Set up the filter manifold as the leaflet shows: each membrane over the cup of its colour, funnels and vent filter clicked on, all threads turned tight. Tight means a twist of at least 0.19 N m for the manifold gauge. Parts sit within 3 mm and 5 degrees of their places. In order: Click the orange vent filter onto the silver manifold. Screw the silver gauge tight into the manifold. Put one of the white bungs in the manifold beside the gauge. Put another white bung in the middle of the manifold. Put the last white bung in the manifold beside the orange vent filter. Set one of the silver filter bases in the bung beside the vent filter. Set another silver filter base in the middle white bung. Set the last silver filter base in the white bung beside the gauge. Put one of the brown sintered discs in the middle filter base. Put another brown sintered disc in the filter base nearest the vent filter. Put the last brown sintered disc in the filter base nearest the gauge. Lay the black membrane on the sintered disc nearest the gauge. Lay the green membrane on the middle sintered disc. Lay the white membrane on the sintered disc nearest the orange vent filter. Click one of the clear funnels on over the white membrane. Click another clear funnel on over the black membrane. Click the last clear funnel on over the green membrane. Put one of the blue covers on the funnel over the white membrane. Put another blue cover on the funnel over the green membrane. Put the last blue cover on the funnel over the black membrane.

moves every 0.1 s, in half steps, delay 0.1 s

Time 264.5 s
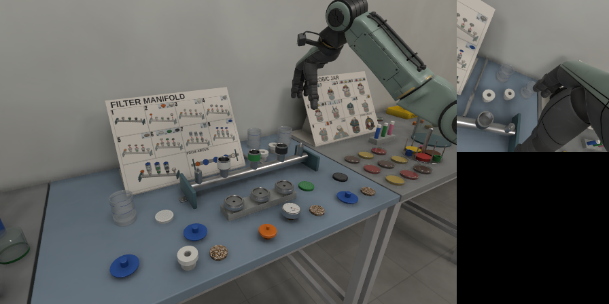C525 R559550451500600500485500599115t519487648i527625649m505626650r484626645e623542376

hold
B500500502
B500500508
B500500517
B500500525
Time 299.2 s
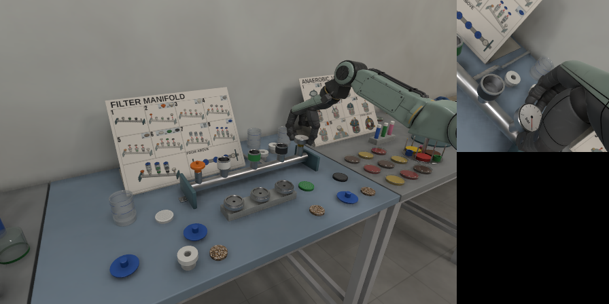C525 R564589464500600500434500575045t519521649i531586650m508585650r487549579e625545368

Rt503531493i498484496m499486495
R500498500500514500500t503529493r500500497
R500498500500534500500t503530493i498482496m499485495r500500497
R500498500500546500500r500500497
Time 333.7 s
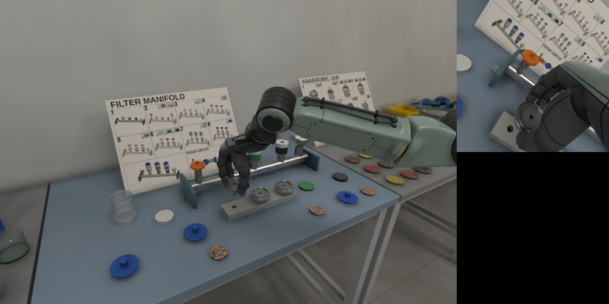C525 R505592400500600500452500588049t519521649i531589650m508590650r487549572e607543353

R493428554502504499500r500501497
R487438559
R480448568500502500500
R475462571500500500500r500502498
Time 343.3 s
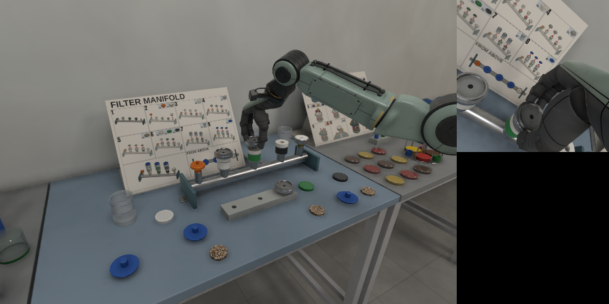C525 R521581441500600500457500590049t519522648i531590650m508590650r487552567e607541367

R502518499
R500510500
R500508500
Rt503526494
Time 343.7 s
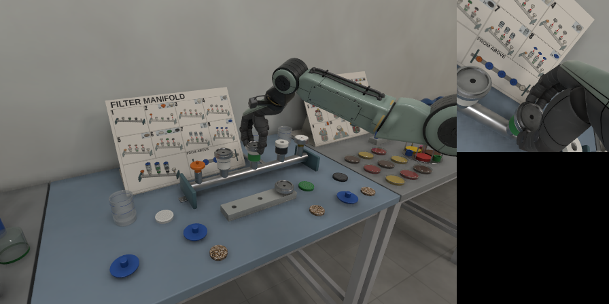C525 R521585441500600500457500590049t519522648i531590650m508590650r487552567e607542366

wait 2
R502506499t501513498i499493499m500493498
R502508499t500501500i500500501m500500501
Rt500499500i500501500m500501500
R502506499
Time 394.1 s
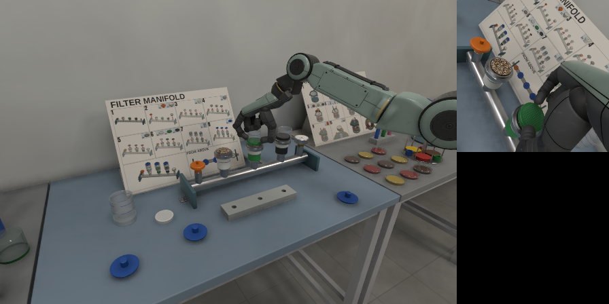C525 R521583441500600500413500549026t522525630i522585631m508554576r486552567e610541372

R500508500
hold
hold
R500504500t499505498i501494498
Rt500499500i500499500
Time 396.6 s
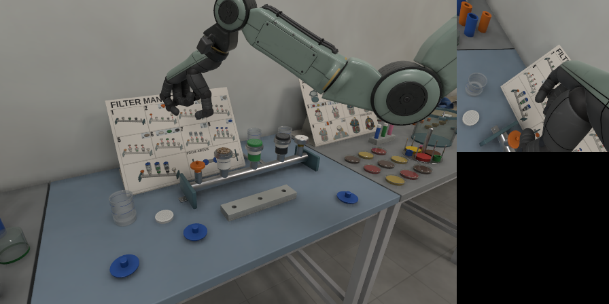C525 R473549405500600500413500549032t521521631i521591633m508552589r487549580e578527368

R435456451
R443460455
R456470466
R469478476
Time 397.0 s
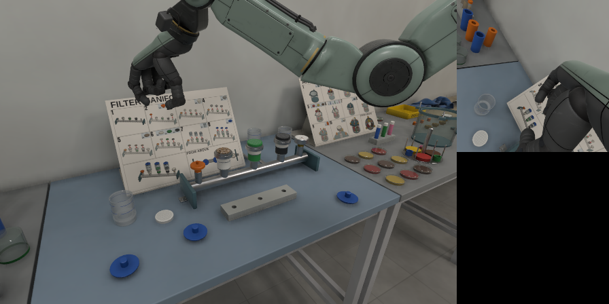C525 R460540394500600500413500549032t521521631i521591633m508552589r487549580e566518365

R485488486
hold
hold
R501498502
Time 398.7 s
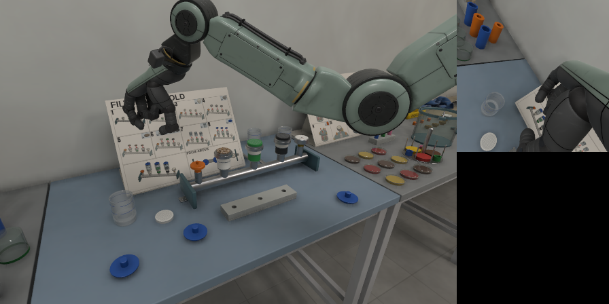C525 R457556392500600500413500549032t521521631i521591633m508552589r487549580e563530363

R500538500e498538501
R500540500e500540500
R500538500e500540500
R500540500e500540500
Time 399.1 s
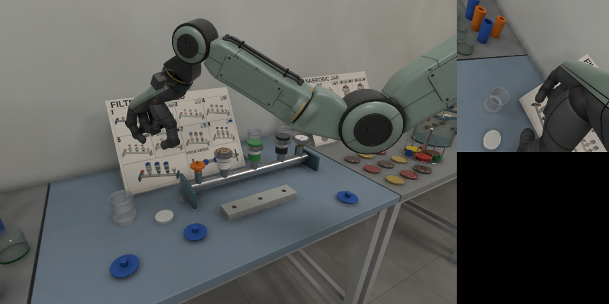C525 R457565392500600500413500549032t521521631i521591633m508552589r487549580e563539363

R500538500e500540500
R500540500e500540500
R500538500e500540500
R500538500e500540500
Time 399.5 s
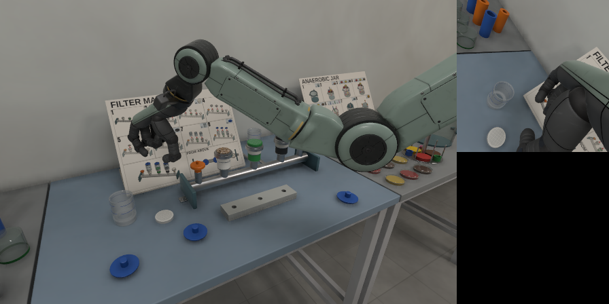C525 R457573392500600500413500549032t521521631i521591633m508552589r487549580e563548363

R500538500e500540500
R500542500e500540500
R500540500e500540500
R500538500e500540500
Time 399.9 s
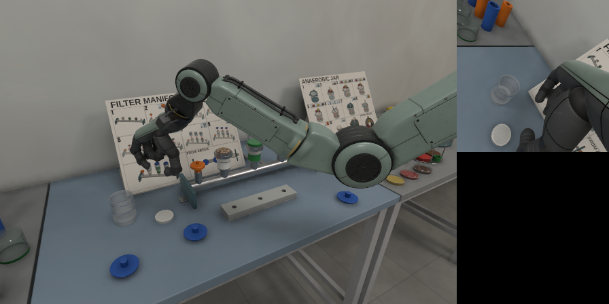C525 R457582392500600500413500549032t521521631i521591633m508552589r487549580e563556363

R500538500e500540500
R500540500e500540500
R502538499e500540500
R503532501e498538501
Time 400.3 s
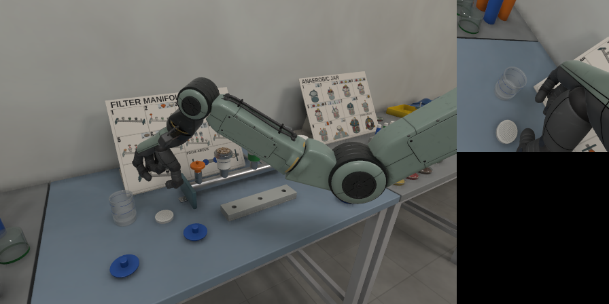C525 R457591392500600500413500549032t521521631i521591633m508552589r487549580e563565363

R500524500e497532502
R500512500e497518502
R500504500
hold
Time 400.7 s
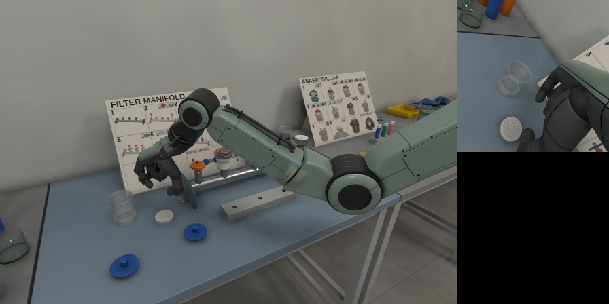C525 R457595392500600500413500549032t521521631i521591633m508552589r487549580e562572363

hold
hold
R500532500
R500564500
R500580500
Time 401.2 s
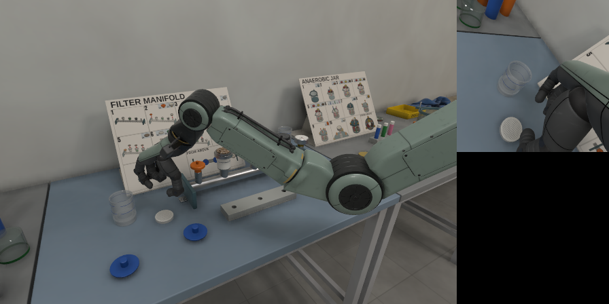C525 R457598392500600500413500549032t521521631i521591633m508552589r487549580e563573363

R500578500
R501564502
R503544501
R500522500
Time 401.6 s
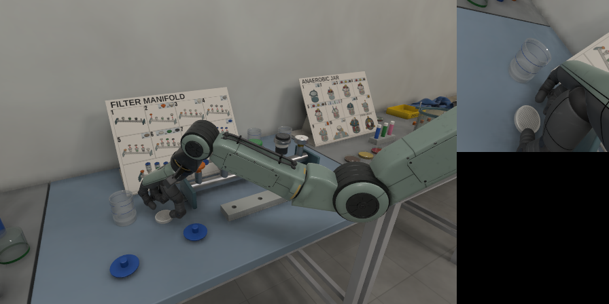C525 R457614392500600500413500549032t521521631i521591633m508552590r487549580e567577362

hold
hold
hold
Rt501502498i501498498
Rt501505498i501495498
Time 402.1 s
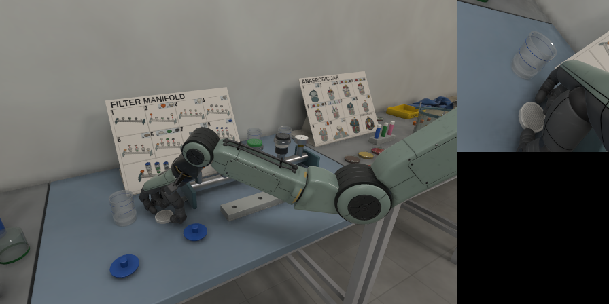C525 R457617392500600500413500549031t521521631i521591633m508552589r487549580e567577362

R500498500t501505498
Ri500496499
Ri500495500
Rt499497501i500499500
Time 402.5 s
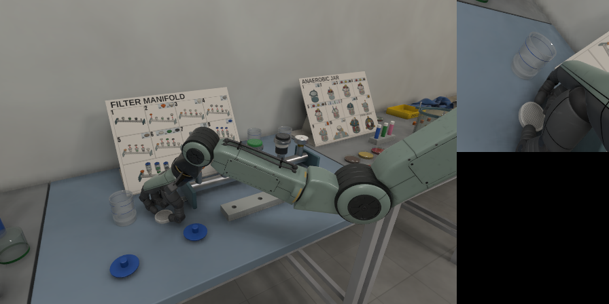C525 R457617392500600500413500549025t522525629i522587631m508552589r487549580e567577362

Rt500501500i501496498m500500499r500500499
Rt500507499i501493497m500500496r500500496
R500498500t501512496i502488496
R503482501m500500496r500500496
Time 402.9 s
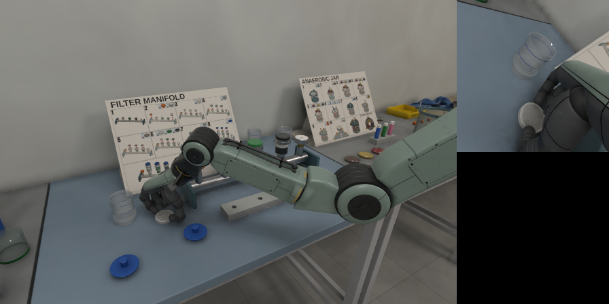C525 R457617392500600500413500549025t522524630i522585630m508552587r487549577e567577362

R504462502m500500496r500500497
R511440510m500500496r500500497
R520424518500498500500m500500496r500500497
R532416530m500500496r500501497
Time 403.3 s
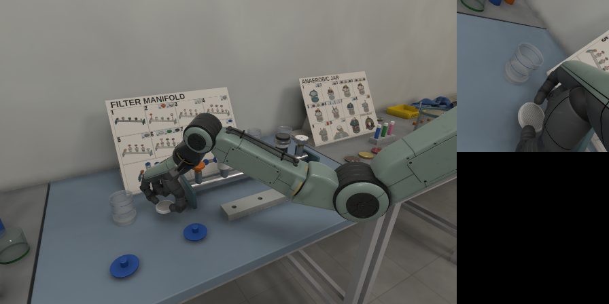C525 R458607394499600500413499549025t523525630i523585631m508552582r487549573e567576363

R540414539499498498500
R549418545499496498500m500500497r500501497
R554426551
R561438559499498498500m500501498r500501498
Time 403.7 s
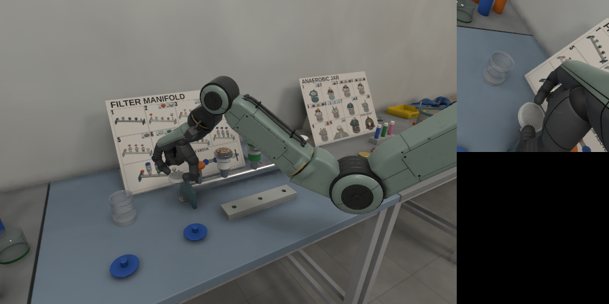C525 R468588402499600500412499547025t523525630i523585631m508552578r487550569e567575368

R568448562499496498500
R573460566m500501499r499502499
R575470569499496498500
R570474565
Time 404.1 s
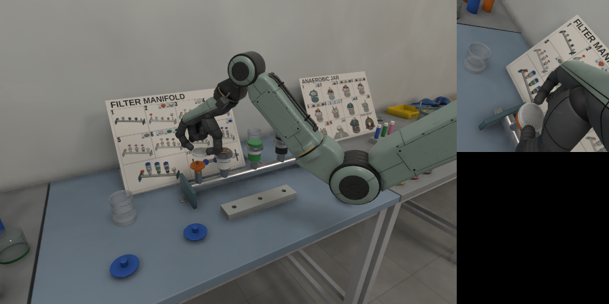C525 R481579414499600500411499545025t523525630i523585631m508553576r487551568e571576376

R561476559501498497500
R547480544501498497500
R533484531
R517492516
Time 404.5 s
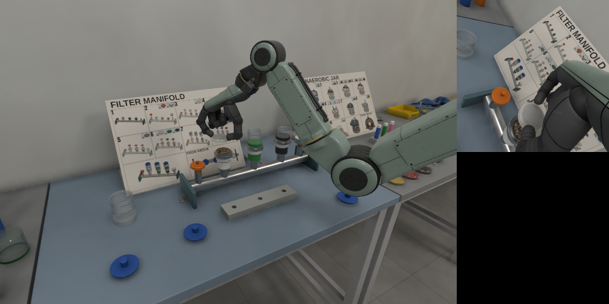C525 R495573427500600500410500543025t523525630i523585631m508554576r486552568e576576384

hold
R500500500
hold
R500504500
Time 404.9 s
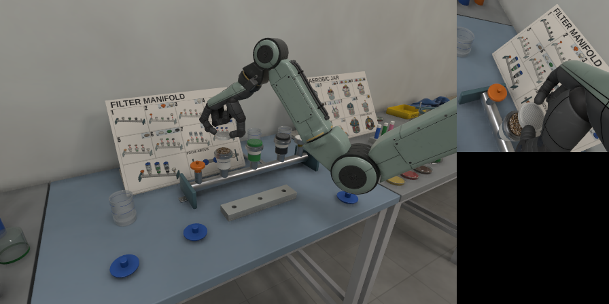C525 R497572428500600500410500543025t523525630i523585631m508554576r486552568e576576386

R500522500
R497540499
R497542499
R500534500
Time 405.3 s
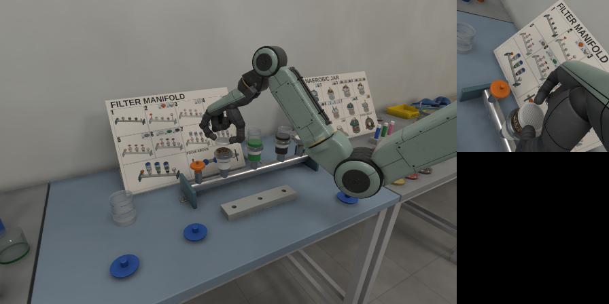C525 R496578428500600500410500543025t523525630i523585631m508554576r486552568e578578385

R500524500
R500516500
R500512500
R500508500
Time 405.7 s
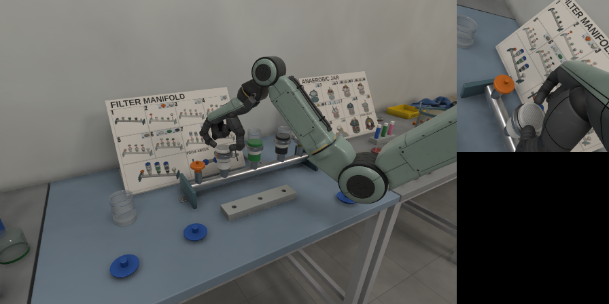C525 R496583428500600500410500543025t523525630i523585631m508554576r486552568e580580383

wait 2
R500502500t500506498i501493498
Rt500499500i500499500
Ri500501500
Rt500499500
R500498500t500499500i500502500
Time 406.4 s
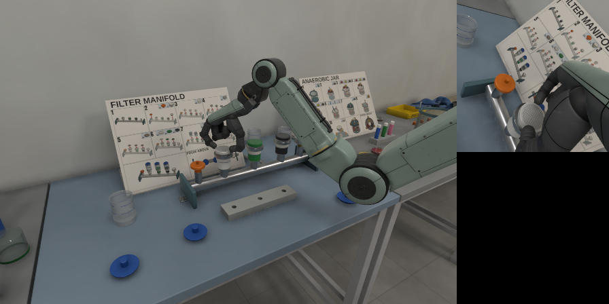C525 R496584428500600500410500543026t523524630i523585631m508554576r486552568e581581383

R500494500t500498500i500502500
R500484500t499495503i499505502m500499503r500499502
R500472500t499498502m500499507r501497507
R500458500m500498509r501497508
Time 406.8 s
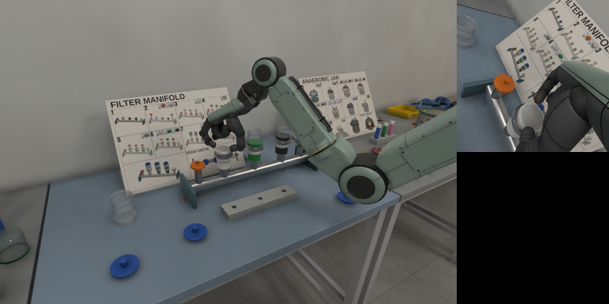C525 R496582428500600500410500544030t522521630i522588631m508553577r486552568e580580383

R500450500m500500507r500498508
R500456500m500500506r500499505
R500468500t500500499r500500503
R500482500m500500503r500500502
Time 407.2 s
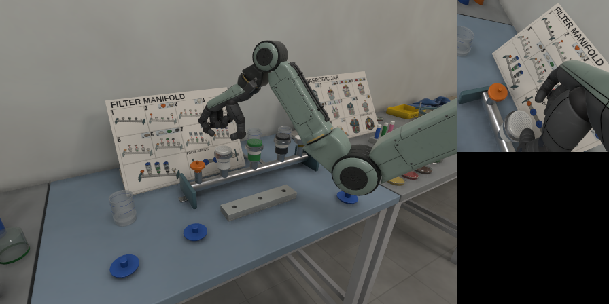C525 R496573428500600500410500544031t522521632i522591633m508552587r486548578e576576386

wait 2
R500500500
Rt500498505i500504506m500500505
Rt501489514i502515515m499506526
Rt502477516i503526515m498532550
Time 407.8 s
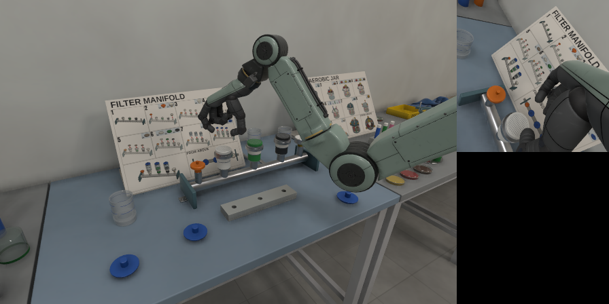C525 R496571428500600500410500544032t522520632i521592634m508552591r486548580e575575386

Rt498471511i505527509m499561552
Rt498479503i507514502m501564531
Rt497490500i506503501m503538508
Rt499496499i504502500m502519500
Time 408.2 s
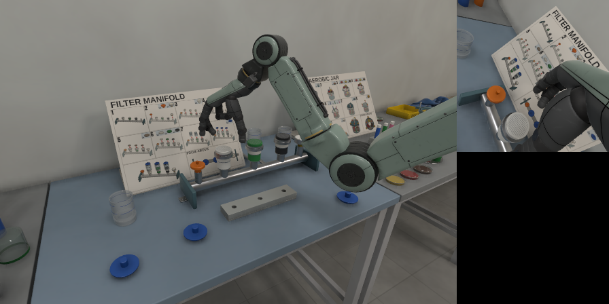C525 R496571428500600500410500543105t521491648i527623649m506607650r486548580e575575386

hold
hold
R485504490500498500500t500506501i500496501m500496500
R464508480t500510501i500492501m500491500
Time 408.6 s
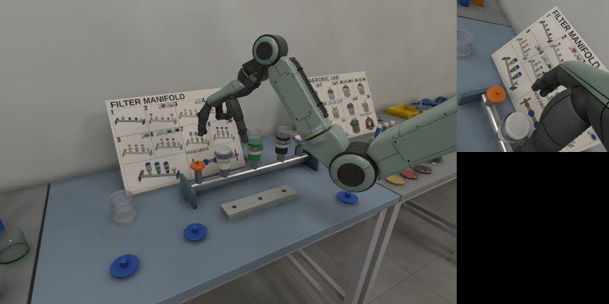C525 R496571428500600500410500543115t520487647i531625649m508626650r486548580e575575386

R445510468t500512501i500489501m500489500
R431512460500498500500t499511500i500489500m500489500
R420516453t499511500i500490500m500489500
R412518448501498502500t500511500i500491500m500489500
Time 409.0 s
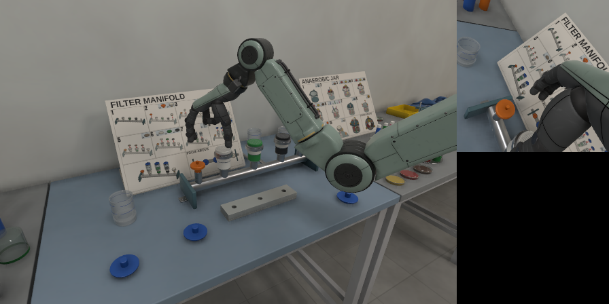C525 R485573422501600500409501542093t520500649i531612651m508614650r486548580e570572383

R409518445t500506500i500492500m500495500
R409520445501498502500t500504500i500497500m500495500
R409518445501496502500t500502500i500497500m500496500
R409518445t500502500i500501500m500498500
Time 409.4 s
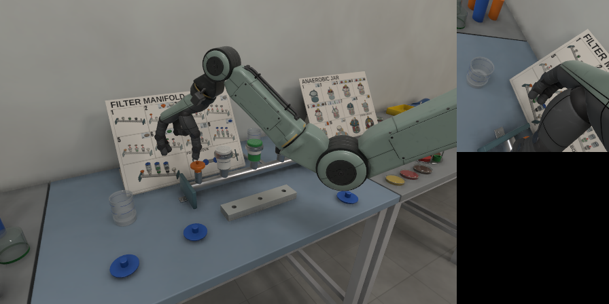C525 R465577410501600500409501541074t519510649i530602650m508604650r486548580e561566376

R409518445499498503500t500508500i500497500m500496500r500500498
R410518447t500501500i500499500m500499500r500500501
R416516450500498504500t500504500m500497500r501500500
R425514457t500496500m500501500r500500501
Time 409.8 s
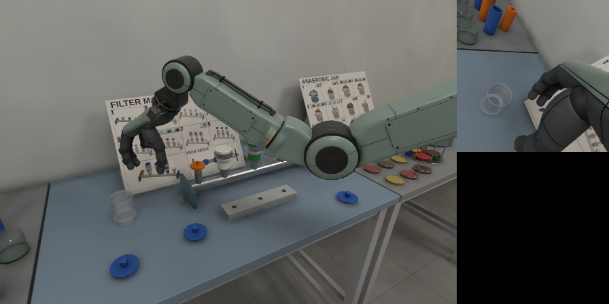C525 R445581399502600499408502539066t519515649i530601650m508600650r486548579e551555370

R443510467t500497500
R459506475
R478504487501498502500
hold
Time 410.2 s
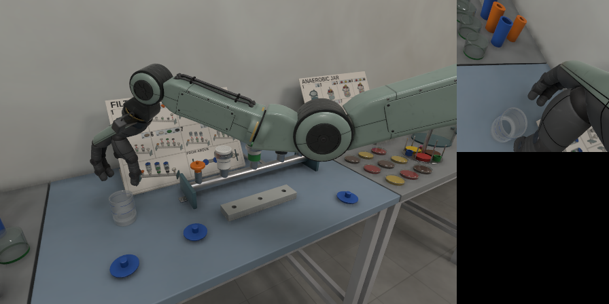C525 R432584391501600500408501538069t519512649i530601650m508601650r486548580e544543366

hold
hold
R499526503
R498556504
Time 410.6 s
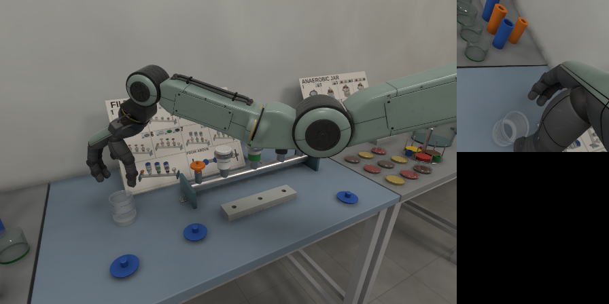C525 R431584390500600500407500537069t519512649i530601650m508601650r486548580e543542366

R499570503
R501566502
R502554499
R500538500
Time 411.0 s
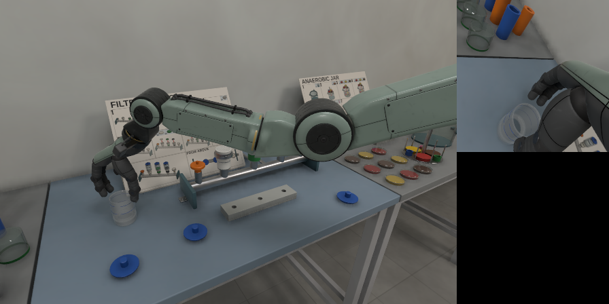C525 R431598391501600500407500537069t519512649i530601650m508601650r486548580e544544366

R500518500
R500506500
hold
hold
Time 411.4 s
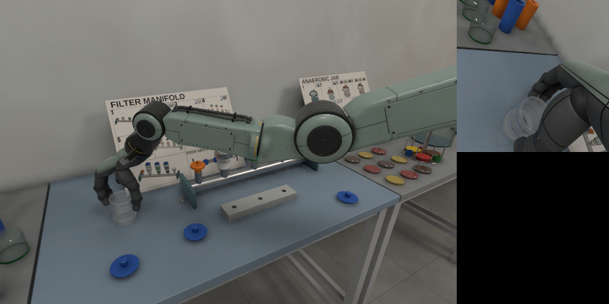C525 R431603391500600500407500537069t519512649i530601650m508601650r486548580e545545366

R500498500
hold
Rt500504500i500498500m500496500
Rt500505500i500497500m500495500
R502498499t500505500i500497500m500495500
Rt500504500i500496500m500495500
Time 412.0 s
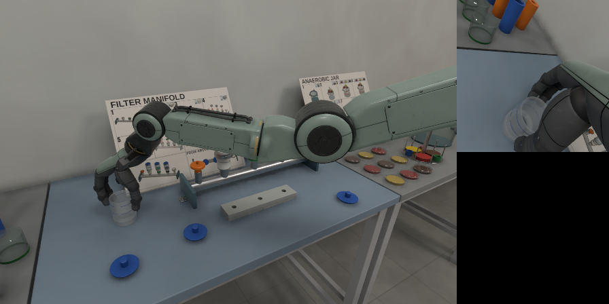C525 R431603391500600500407500537064t519515649i530599650m508598650r486548580e545545366

Rt500504500i500496500m500495500
Rt500504500i500495500m500495500
Rt500504500i500495500m500494500
R500500500t500499500i500494500m500500499
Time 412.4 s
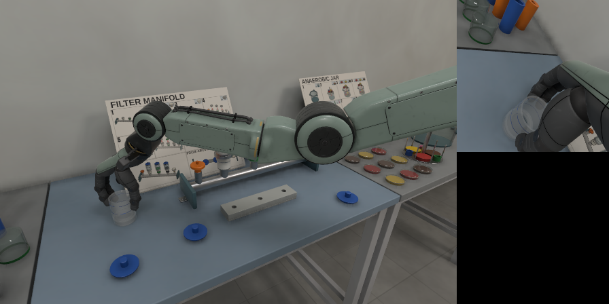C525 R431603391500600500407500537055t519518649i530594650m508592650r486548580e545545366

Ri500494500
Rt500506499i500497499m500496499
Rt501518498i500494499m500491499r500500497
Rt502527495i499490497m500487497r500500496
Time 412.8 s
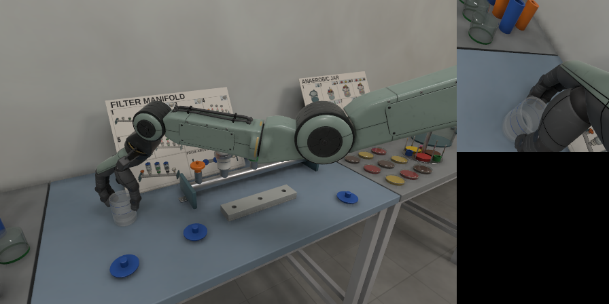C525 R431603391500600500407500537055t519517649i531590651m508592649r486548580e545545366

R500490500t502527495i499488498
R503474501t502527494i499487497m499486496r500500497
R509452506t502527495r500500497
R522438513i498486498r500500497
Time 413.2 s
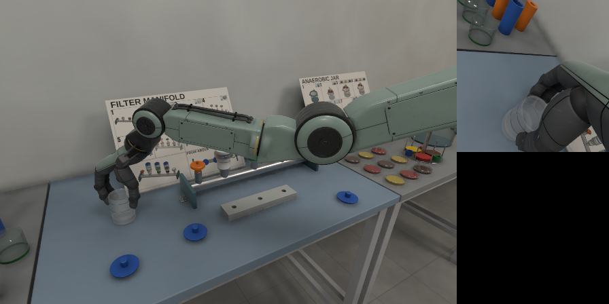C525 R431600391500600500407500537050t520520648i531590650m508590650r486548575e545545366

R535430519r500501497
R547428528r500501497
R556430534
R563434539r500501497
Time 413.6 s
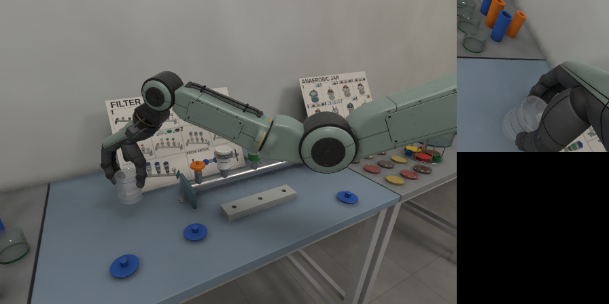C525 R436587394499600500407499537050t520520649i531590650m507589650r486549572e549552368

R569440540499498498500
R574446544
R577454547r500502498
R580462547
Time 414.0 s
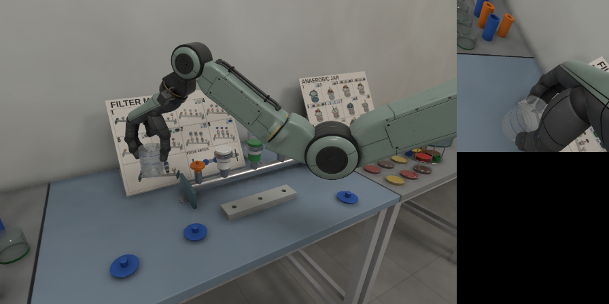C525 R453572403499600500407499537050t520520649i530590650m507589650r486550569e554558373

R584470550
R585476551498498497500
R586478553
R586482553
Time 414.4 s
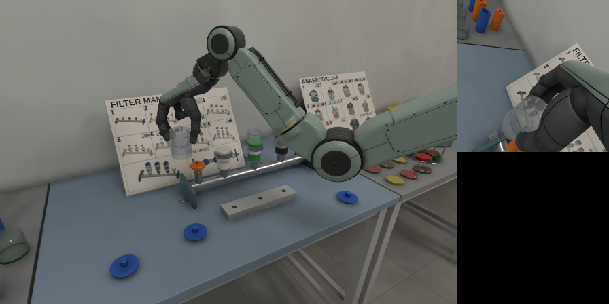C525 R471565414499600500407499536050t520520649i530590650m507589650r486552567e561564380

R584482550
R576482545
R563484539501498497500
R548488529
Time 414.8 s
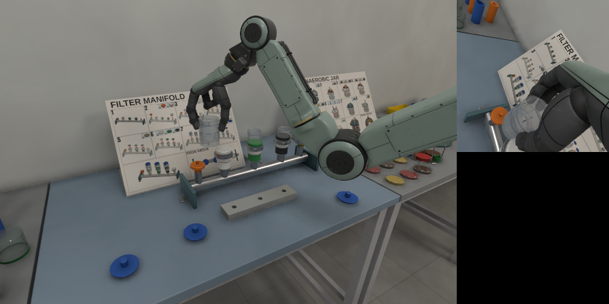C525 R489560424499600500407499536050t520520649i530590650m507589650r486552567e568567388

R530492519
R514496508
R504498502t501527494m501487496
hold
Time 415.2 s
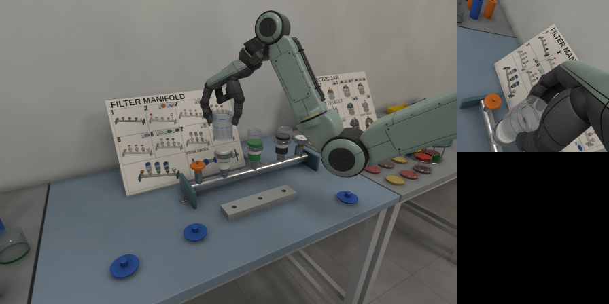C525 R497558428500600500406500535050t520520649i530590650m507589650r486552567e571568391

hold
R499522503
R499542503
R501544502
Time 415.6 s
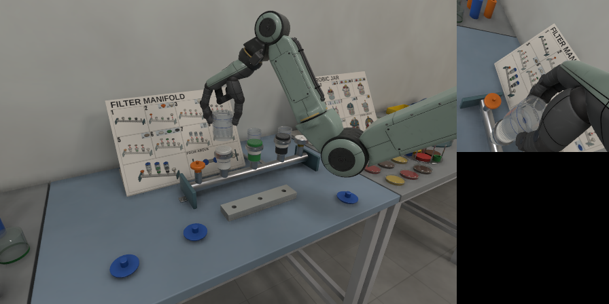C525 R496560429500600500406500535050t520520649i531590650m509589650r486552567e572569391

R500534500
R500526500
R500518500
R500514500
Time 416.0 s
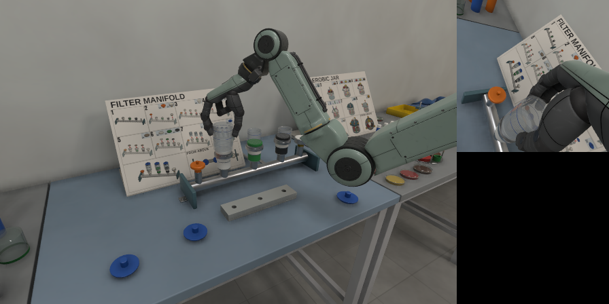C525 R496568429500600500406500535050t520520649i531590650m509589650r486552567e575573389

R500512500
R500508500
R500506500
hold
